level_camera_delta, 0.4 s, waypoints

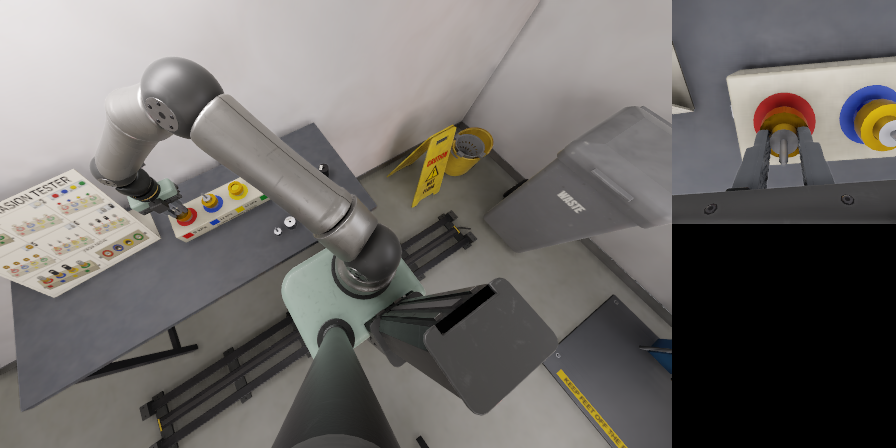R -507 653 304, 0 100 0, 85 0 53, 24. Base. Camera 755, 0 93 37, 100 0 0

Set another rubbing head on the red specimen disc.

R500500500500500500516 B500500500
